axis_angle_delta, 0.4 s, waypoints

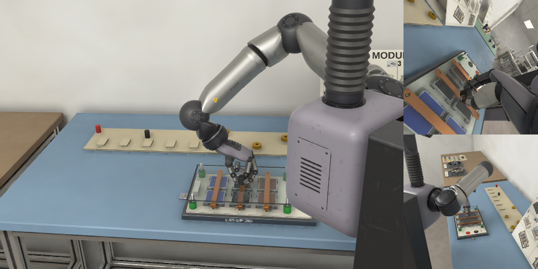R 359 -69 62, -4 -2 -100, -74 -67 4, 10, tips 13 28 104, 20 51 105, 5 51 106, -9 36 47. Base. Camera -361 642 694, 69 -57 -45, -65 -75 -5

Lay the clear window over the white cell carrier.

position: 0.0 0.0 -0.6; rotation: 0.23 -0.92 0.32 0.1; gripper: 0.0; thumb: 0.0 0.4 -0.1; index: -0.1 -0.3 -0.1; middle: -0.1 -0.3 -0.1; ring: 0.0 0.1 -0.1
base: 0.0 0.0 0.0
